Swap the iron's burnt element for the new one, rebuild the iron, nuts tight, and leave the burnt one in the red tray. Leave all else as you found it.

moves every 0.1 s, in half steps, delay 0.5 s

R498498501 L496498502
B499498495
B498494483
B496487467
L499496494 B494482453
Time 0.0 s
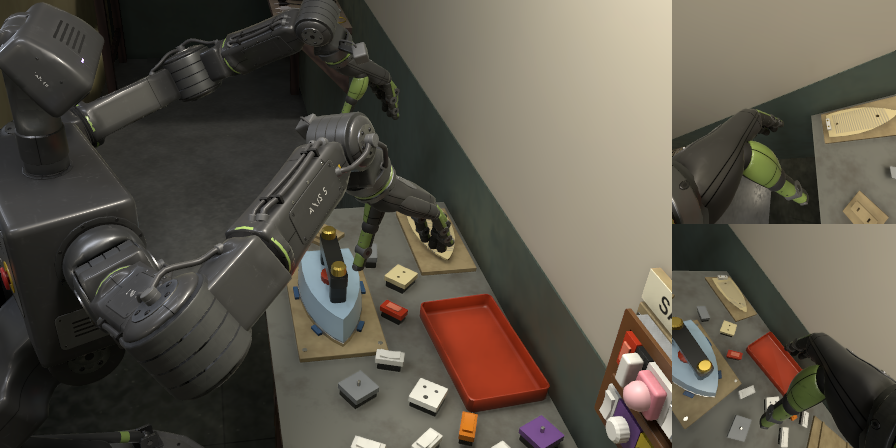C533 R524643452500600500584499554096t515488623i521606624m504606625r487607622l472604602e469611373 L519643556500600499416500446096t515512623i521394624m504394625r487393622l472396602e436630574

B492477442
B491475435
R496496500 B490474432
B491475433
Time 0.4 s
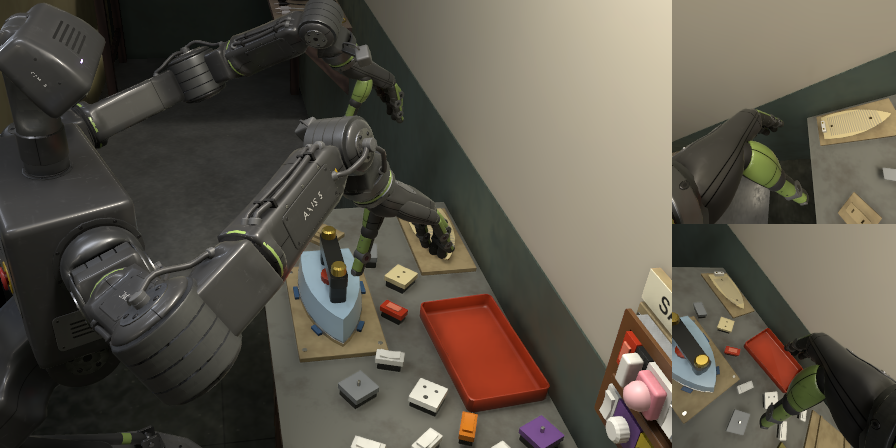C533 R523643444500600500587500550096t515488623i521606624m504606625r487607622l472604602e464611366 L523643548500600499413499450096t515512623i521394624m504394625r487393622l472396602e441630569

B492477439
B493481449
B495486463
B497492479
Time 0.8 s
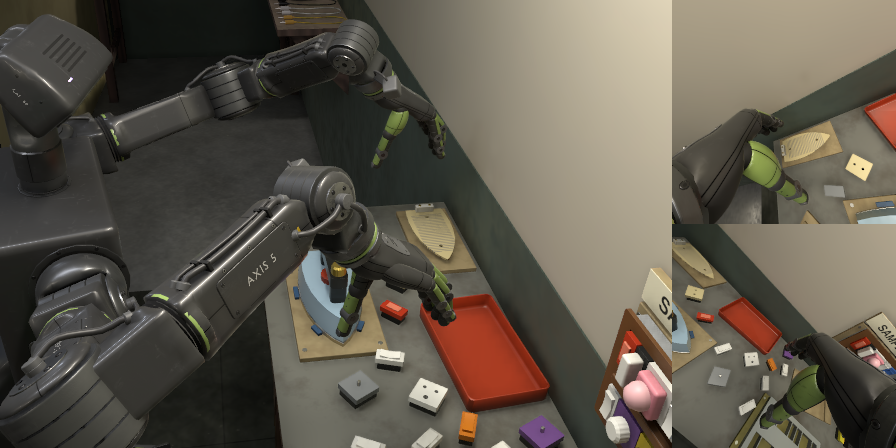C533 R519643413500600500594500535096t515488623i521606624m504606625r487607622l472604602e450611350 L536643515500600499406499465096t515512623i521394624m504394625r487393622l472396602e456630554

hold
hold
hold
hold
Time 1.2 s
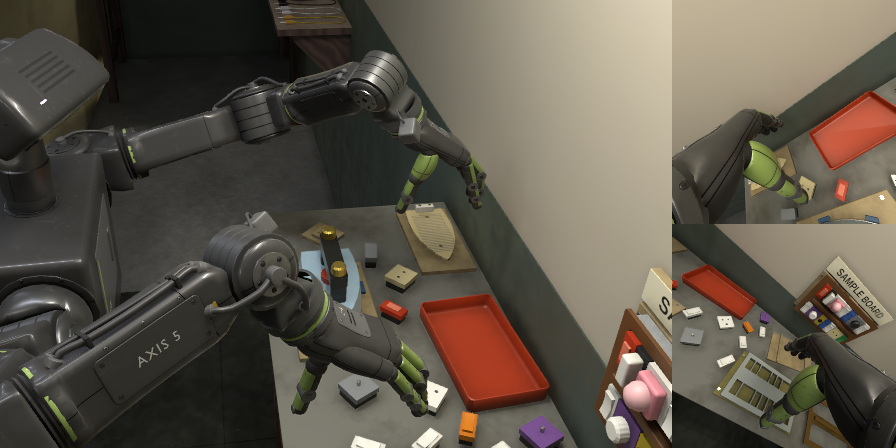C533 R507643380501600501599499517096t515488623i521606624m504606625r487607622l472604602e425610329 L543643478499600500401499483096t515512623i521394624m504394625r487393622l472396602e473630528

hold
hold
hold
hold
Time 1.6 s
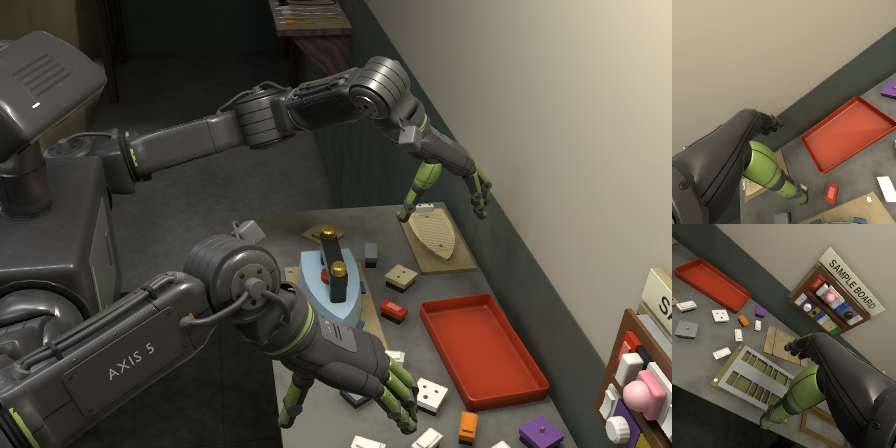C533 R506642380500600500599500516096t515488623i521606624m504606625r487607622l472604602e423610328 L543643477499600499401499484096t515512623i521394624m504394625r487393622l472396602e474630526

hold
hold
hold
Li501500500r500505501
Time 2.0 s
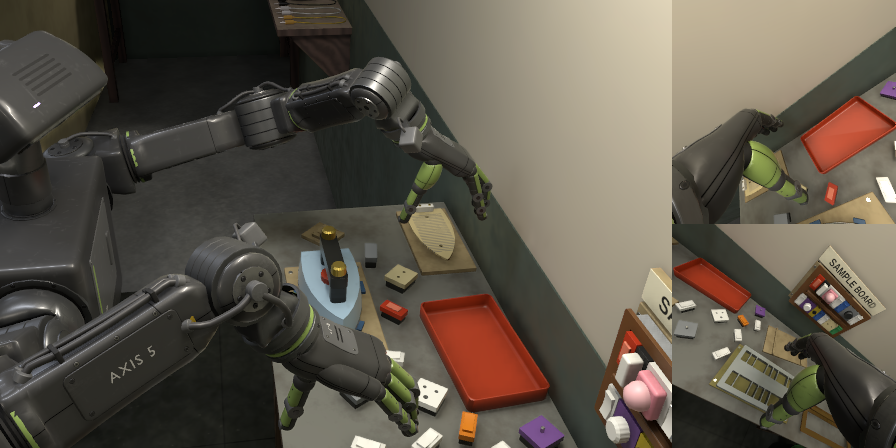C533 R506643379500600500599499516096t515488623i521606624m504606625r487607622l472604602e423611328 L543643476500600500401499484096t515512623i521394624m504394625r487393622l472396602e474630526

Lm501500500r500528499l501515506
Li502500500m502500500r501560478l505546502
Lr502558452l507563477
Lr504533448l506546454
Lr502507467l503518458
Ll500500480
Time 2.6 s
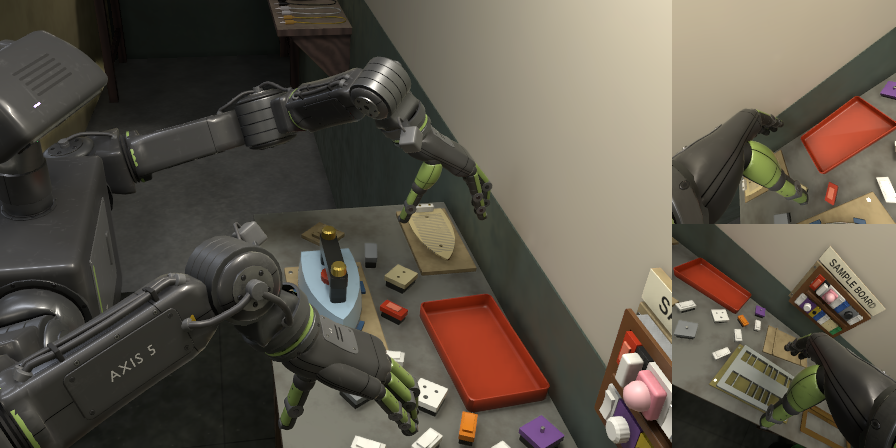C533 R506643379500600500599500516096t515488623i521606624m504606625r487607622l472604602e423611328 L543643476500600500401499484096t515512623i521394624m504394625r488394622l472396602e474630526

Lr500500498l501500496
Lr500500499l501500497
Ri501500500r500495501 Ll501500498
Rm501500500r500472499l501485506
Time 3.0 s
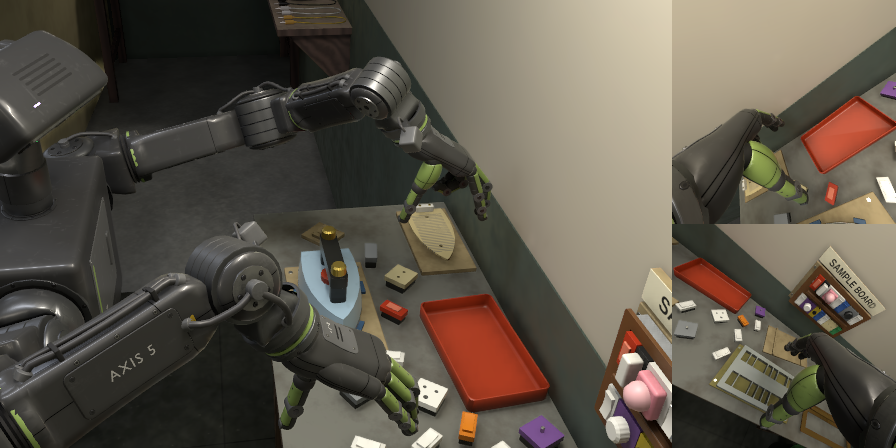C533 R506643379500600500599500516096t515488623i521606624m504606625r487607622l472604602e423611328 L543643476500600500401499484096t515512623i523394624m506394625r490460572l479463572e474630526

Ri502500500m502500500r501440477l505454502
Rr502442452l507437477
Rr505467448l506454454
Rr502493468l504483460
Rr500500489l501499481
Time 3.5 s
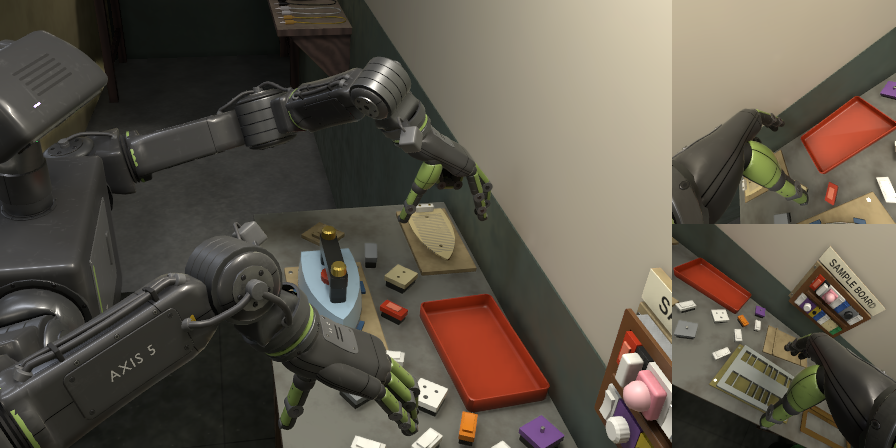C533 R506643379500600500599500516096t515488623i522605624m504606625r487603622l472604603e423611328 L543643476500600500401499484096t515512623i523394624m506394625r490460566l479461560e474630526

Rr500500497l500501494
Rr500500499l501500496
R497498499
R497498497502500499500
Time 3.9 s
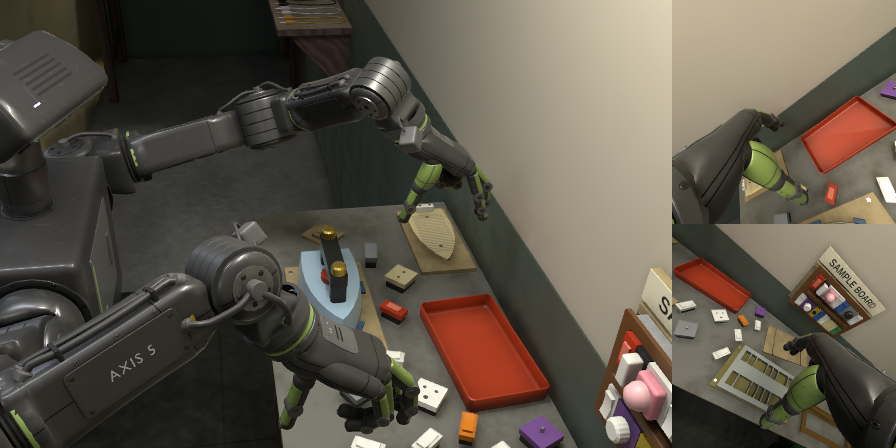C533 R506643379500600500599500516096t515488623i523606624m506606625r490540572l478537572e423611328 L543643476500600500401499484096t515512623i523394624m506394625r490460566l479461560e474630526

R495498493502502499500
R493498490502502499500e491510495
R493498488504502500500e488512492
R492498486506502499500e487520490
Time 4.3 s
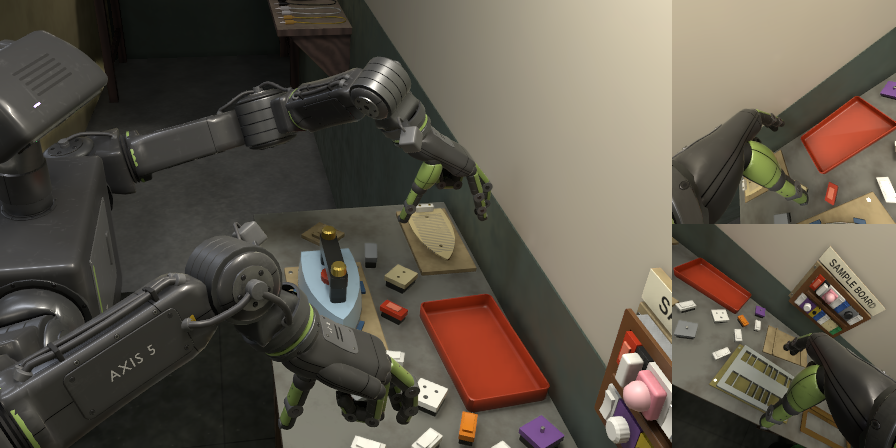C533 R506643379500600500599500516096t515488623i523606624m506606625r490540566l479539561e423611328 L543643476500600500401499484096t515512623i523394624m506394625r490460566l479461560e474630526

R493502484506502499500e488526488
R491504484508502499500e488528488
R491504484509500500500e488530488
R492506486509500500500
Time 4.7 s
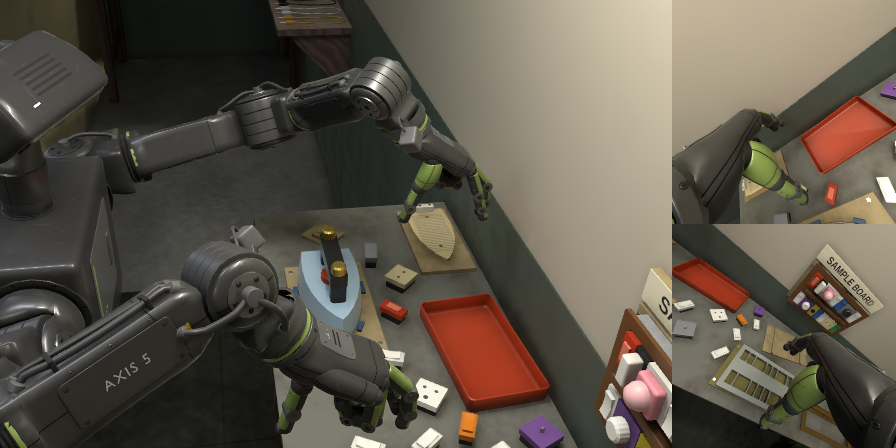C533 R505643377501600502599499515096t515488623i523606624m506606625r490540566l479539560e421613327 L543643476499600499401499484096t515512623i523394624m506394625r490460566l479461560e474630526

R491508489509498500500
R492508492511496500500
R495510498511494500500e501542488
R495510502511494500500e509546490
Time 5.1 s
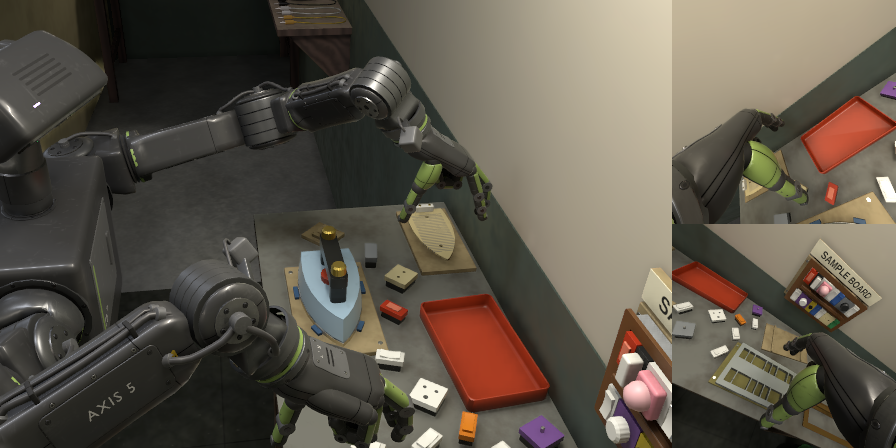C533 R504644373501600508599498513096t515488623i523606624m506606625r490540566l479539560e419619324 L543643476500600499401499484096t515512623i523394624m506394625r490460566l479461560e474630526

R497510508509492500500e511544491
R497510514509488500500e517538495
R500510520509486500500e522540495
R500506526508486499500e525534498
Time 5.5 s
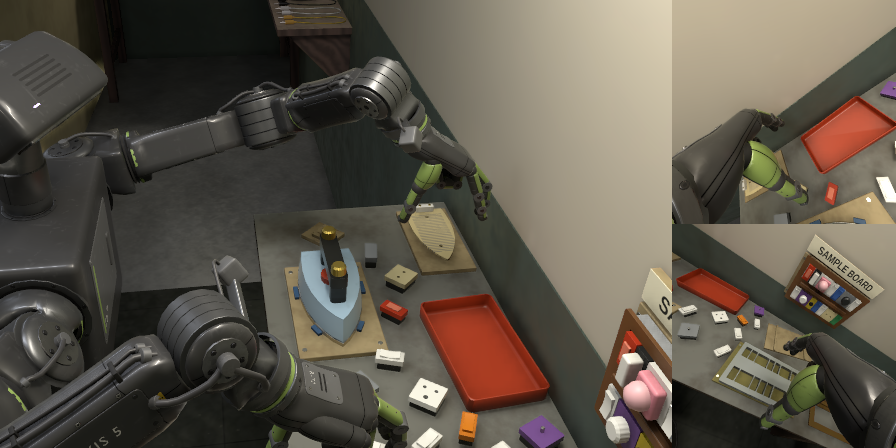C533 R502646371501599516599496515096t515488623i523606624m506606625r490540566l479539560e418628321 L543643476500600499401499484096t515512623i523394624m506394625r490460566l479461560e474630526

R502504530505484498500e528530499
R502502534504482498500e533524501
R501500537502480499500e536518502
R502496539499480498500
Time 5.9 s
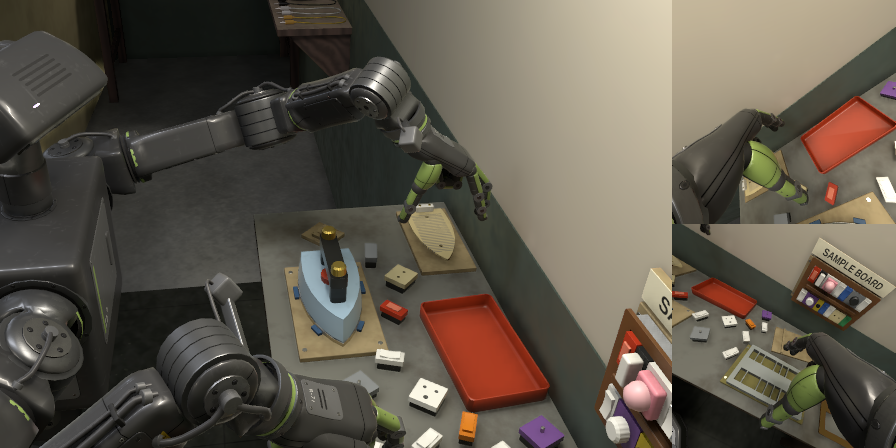C533 R502649373499597523598496521096t515488623i523606624m506606625r490540566l479539560e420635320 L543643476500600499401499484096t515512623i523394624m506394625r490460566l479461560e474630526

R502494539497480497500
R499492538496480495500e537502510
R497490538494480496500e532492508 Le499498498
R496488537491482495500e530486509 Le501500497
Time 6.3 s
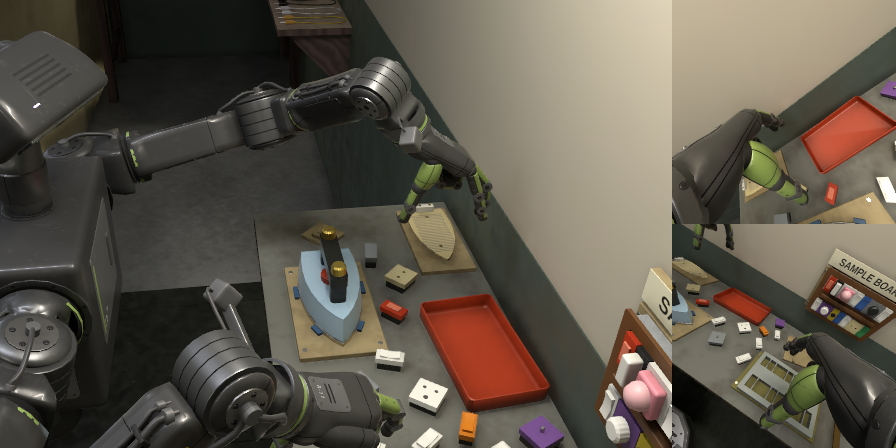C533 R503650379497596527594493533096t515488623i523606624m506606625r490540566l479539560e427642320 L543643476500600500401499484096t515512623i523394624m506394625r490460566l479461560e474630526

R496486535489482496500e529484511
R496488530489484496500e527482512
R497488528489486496500e521482508
R495486524489488494500e520476511
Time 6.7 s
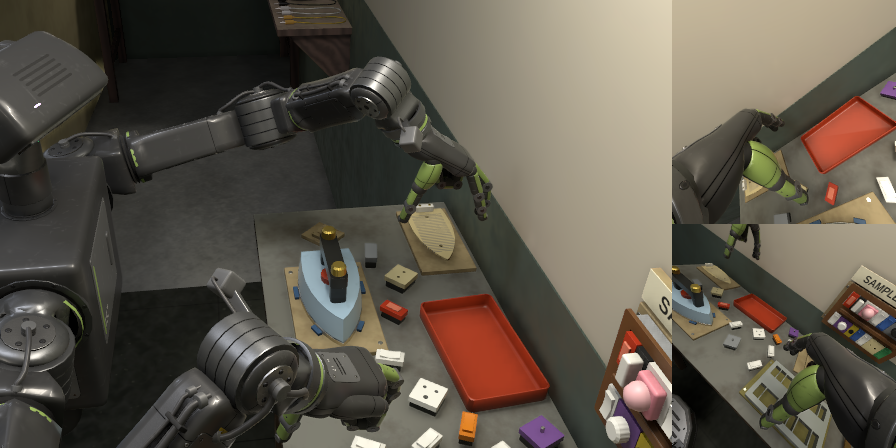C533 R503649388495597524587492549096t515488623i523606624m506606625r490540566l479539560e437644322 L543643476500600500401499484096t515512623i523394624m506394625r490460566l479461560e474630526

R495486519489490494500e515476509
R494488516489490496500e512478508
R495488513490492498500e510478507
R496488511492494497500e507482506
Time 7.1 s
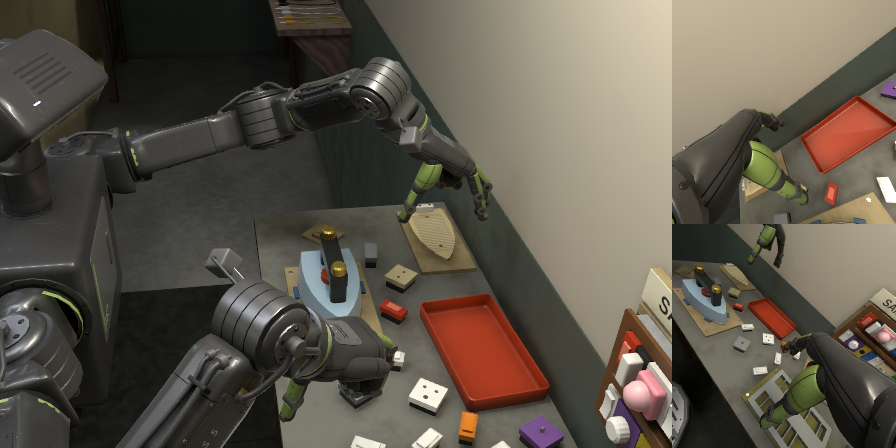C533 R503648395495599516580494560096t515488623i523606624m506606625r490540566l479539560e444640324 L543643477499600500401499484096t515512623i523394624m506394625r490460566l479461560e474630526

R495490509492494497500e504484505
R496492506492496497500e502484504
R496492506494498496500
R497494503497498497500
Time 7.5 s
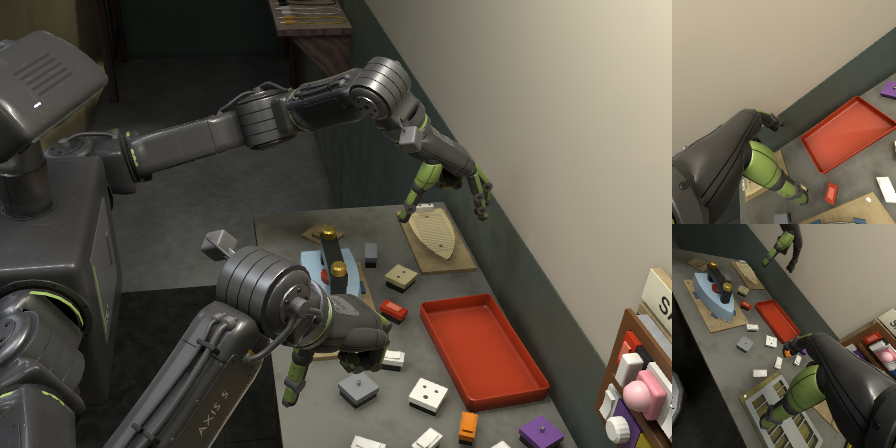C533 R503645398497600507574497567096t515488623i523606624m506606625r490540566l479539560e447634326 L543643476500600500401499484096t515512623i523394624m506394625r490460566l479461560e474630526

hold
hold
R497498503
R497498503498500501500
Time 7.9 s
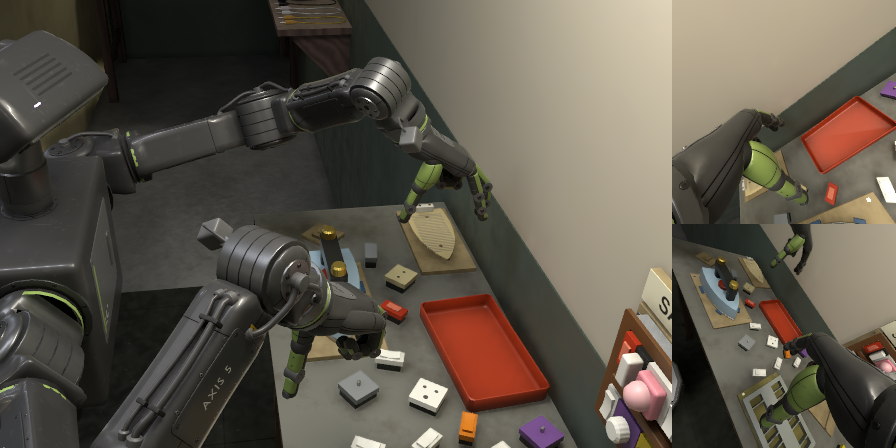C533 R502644399499600501572499569096t515488623i523606624m506606625r490540566l479539560e447631327 L543643476499600500401499484096t515512623i523394624m506394625r490460566l479461560e474630526

hold
R498498501500500500500 L497498503500502500500t500495501i501507501m500506500
R500498496502502499500 L493500503500512500500t500488501i501515501m500512500
R501496493 L487500506500524500500t500487501i500514501m500512500
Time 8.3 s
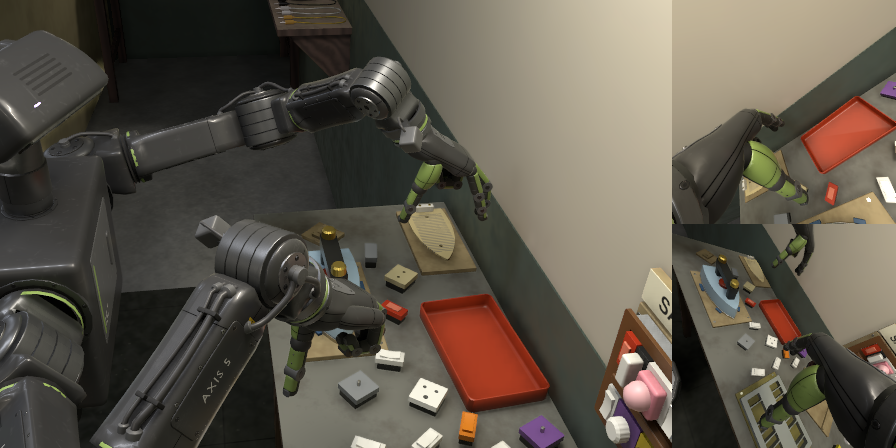C533 R502643399500600501572499570096t515488623i523606624m506606625r490540566l479539560e448631327 L543643476500600500401499484096t515512623i523394624m506394625r490460566l479461560e474630526

R500496496 L479504511500546500500t500487500i500511500m500512500
L470508515500568500500t500488500i500511500m500512500
L463510521500584500500t500487500i500511500m500512500
L461510520500594500500t500487500i500511500m500512500
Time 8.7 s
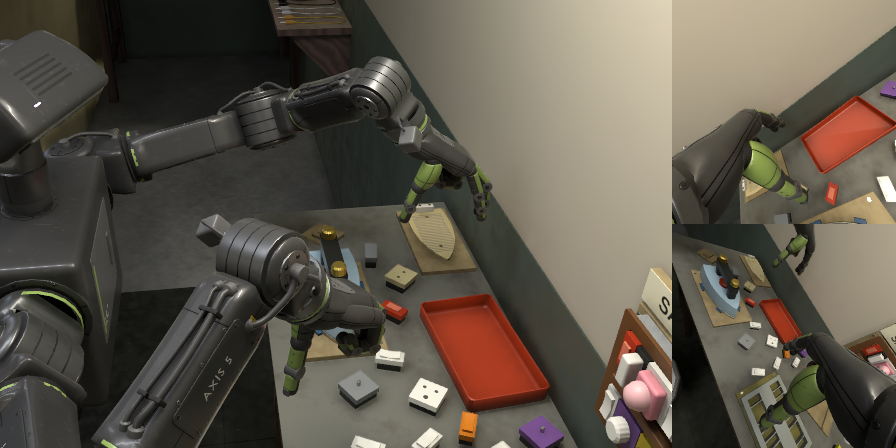C533 R502643399500600500572500570096t515488623i523606624m506606625r490540566l479539560e448631327 L542643477499600500401499488090t515507624i524403626m506400625r490460566l479461560e474631527

L459510520498598501500t500489500m500512500
L459510520498598501500t500492500i500506500m500505500
L459510522500600500500t500498500i500504500m500505500
L459512520501600502500t500502500i500501500m501500500
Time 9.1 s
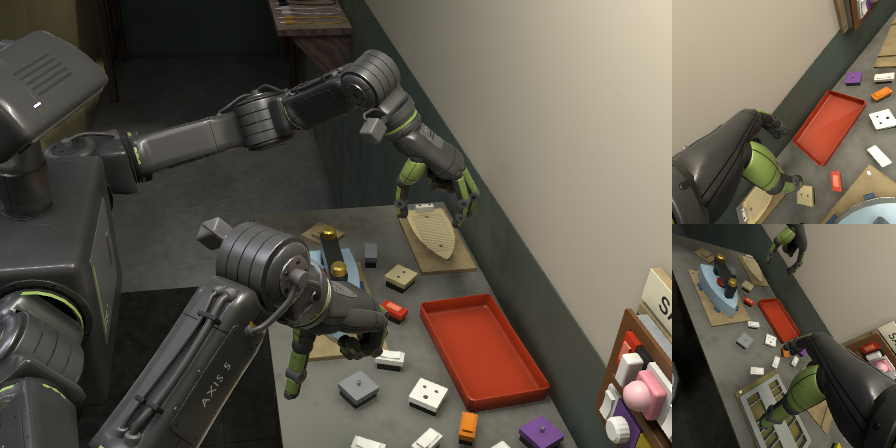C533 R503643398500600501572499569096t515488623i523606624m506606625r490540566l479539560e447631327 L537645479500600500406499535058t515490624i524418626m506416625r490460566l479461560e471637537

L459512520501600502500t500492499i499506499m500506499r500500499l500499498
L459512520501600502500t500498500i500501500m500501500r499500500l500500499e506474480
L459512520501600502500t501490498i500505499m500505499r500500499l500500499e502452484
L459510522500596500500t500502500i500498500m500499500r500500501l500500501e503448481
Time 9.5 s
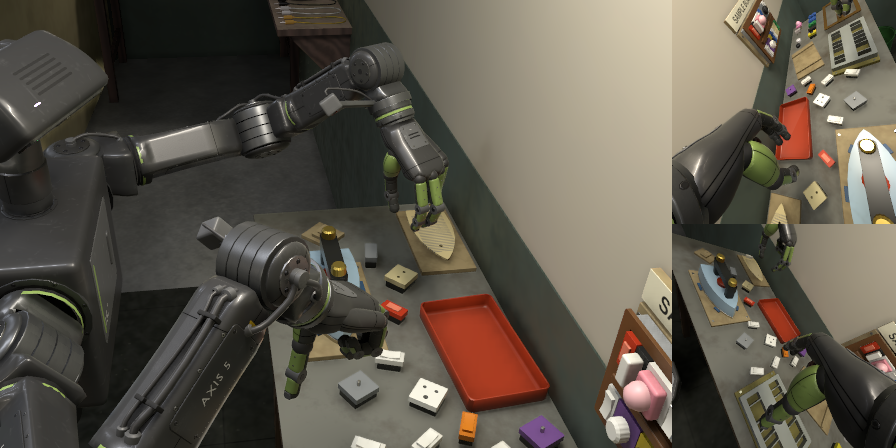C533 R503643398500600501572500569096t515488623i523606624m506606625r490540566l479539560e447631327 L528647484500600500455500589038t515480624i524427626m506426625r490460566l479461560e470643542

L468506516500580500500i500498500e503450477
L474506511501562502500e496442482
L476506510501552502500e488432488
L477506512501550502500e485426480
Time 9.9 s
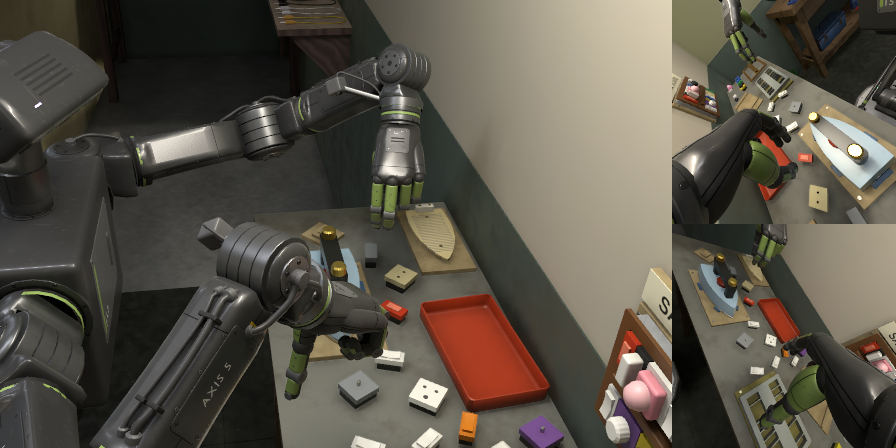C533 R503643398500600501572500569096t515488623i523606624m506606625r490540566l479539560e447631327 L520651488500600500528500596031t515476624i524430625m506429625r490460565l479461559e471639538

L477506512499548503500e485424470
L479506511499548503500e482424458
L479508511499546503500e480426445
L475508513500548500500e479434446
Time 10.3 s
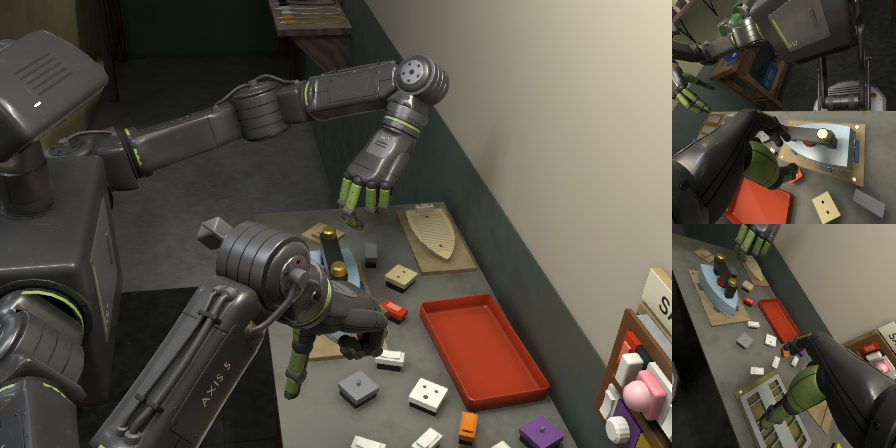C533 R503643398500600501572500569096t515488623i523606624m506606625r490540566l479539560e447631327 L515652490500600500569500573034t515478624i524428625m506428625r490460566l479461560e471630535

L469510518499566498500e476442450
L464510522498584501500e474446446
L465508520499582503500e479462472
L472506515501570502500e489486509
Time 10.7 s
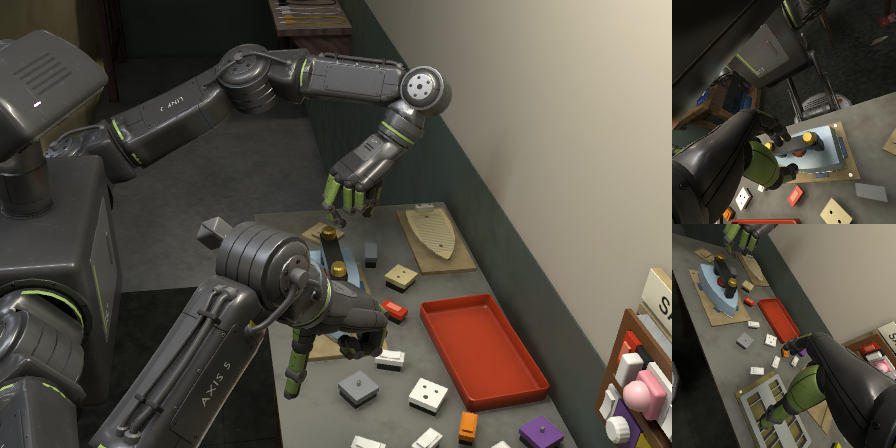C533 R503643398500600501572500569096t515488623i523606624m506606625r490540566l479539560e447631327 L510653492500600500590500543034t515478624i524428625m506428625r490460566l479461560e467614529

L481510511500548500500e497500523
L490512507500526500500e501506517
L495508504
L498502501500502500500
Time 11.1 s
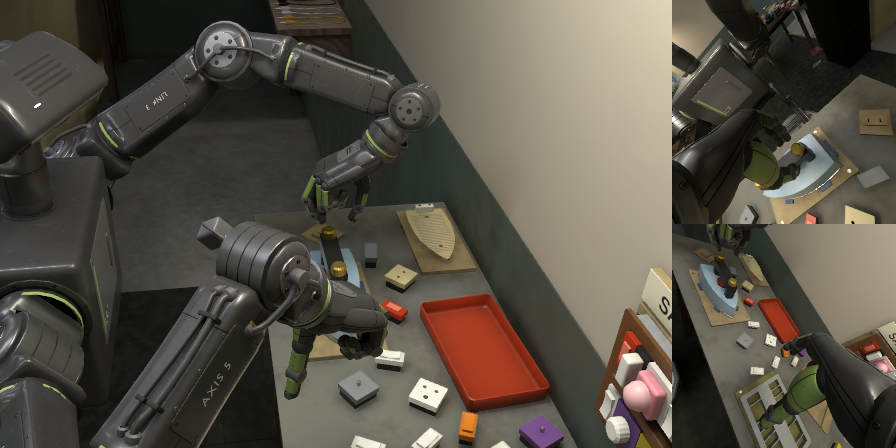C533 R503643398500600501572499569096t515488623i523606624m506606625r490540566l479539560e447631327 L503656496500600500599500485034t515478624i524428625m506428625r490460566l479461560e461598517

hold
hold
hold
hold
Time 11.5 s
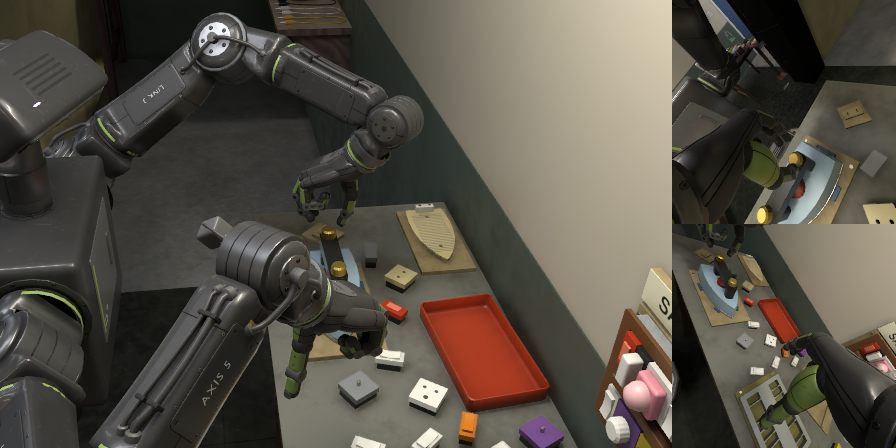C533 R503643398500600501572500569096t515488623i523606624m506606625r490540566l479539560e447631327 L501658497500600500592500461034t515478624i524428625m506428625r490460566l479461560e460599521

R497496503 L497498503
R495496504 L495498504
hold
R496496502
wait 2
L499508498
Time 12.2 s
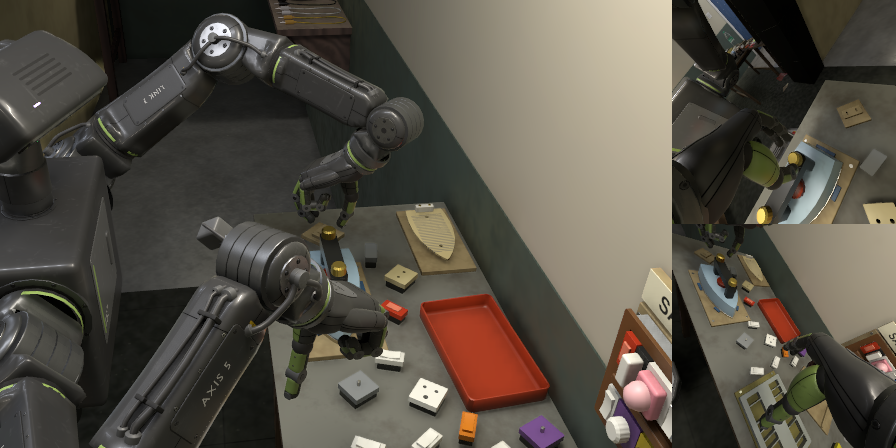C533 R503643398500600501572500569096t515488623i523606624m506606625r490540566l479539560e447631327 L501658497500600500592500461034t515478624i524428625m506428625r490460566l479461560e460599521

L501518497497500499500
L503522497e513520510
L503518497e513520510
L502512499499500498500e507512506
hold
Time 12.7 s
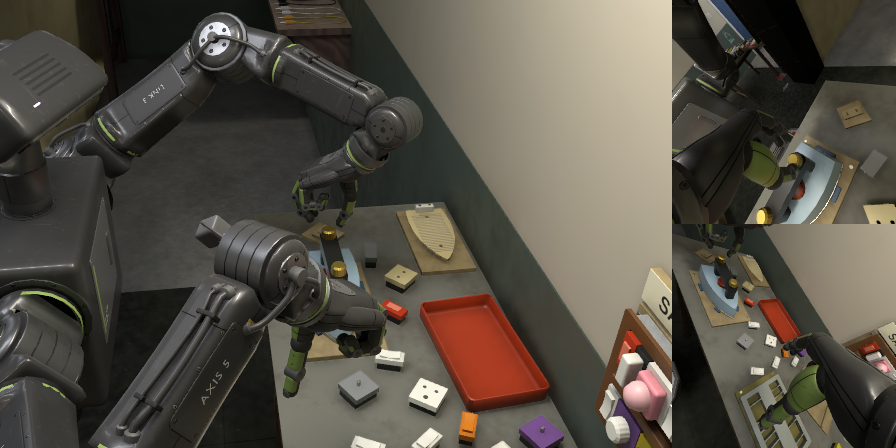C533 R502643398500600501572500569096t515488623i523606624m506606625r490540566l479539560e447631327 L501658497500600500592500461034t515478624i524428625m506428625r490460566l479461560e460599521

hold
hold
L498498501500498500500t500496500i500504500m500504500
L498500501500496500500e505510507
